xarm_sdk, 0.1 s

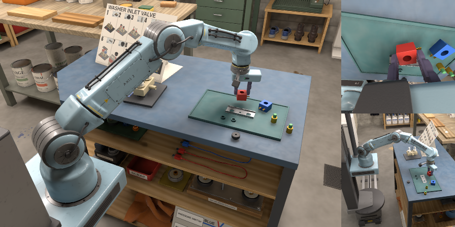R 635 -348 66, -1 0 -100, 32 -95 0, 35. Base. Camera -338 -541 675, 72 36 -59, 43 -90 -3
arm.set_servo_cartesian([634.6, -348.3, 66.0, 180.0, 0.5, 19.0])
arm.set_gripper_position(415)
base.move(0.0, 0.0, 0.0)

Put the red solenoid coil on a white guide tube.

arm.set_servo_cartesian([630.0, -304.1, 86.4, 180.0, 0.5, 17.7])
arm.set_gripper_position(0)
